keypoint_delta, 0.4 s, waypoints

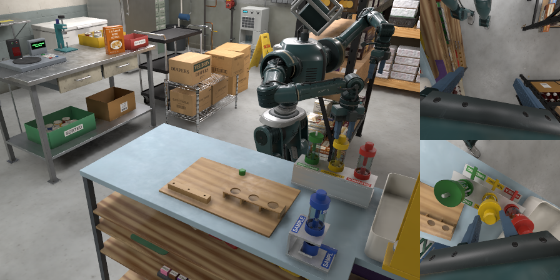R 522 610 1204, 1 100 -1, 99 -1 13, 41. L 828 510 1689, 0 100 0, 72 0 69, 110. Base. Camera 861, 1 47 88, 100 -1 0

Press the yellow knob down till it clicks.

R500482500500500500500500500 L500499500501500500499501502 B500500500
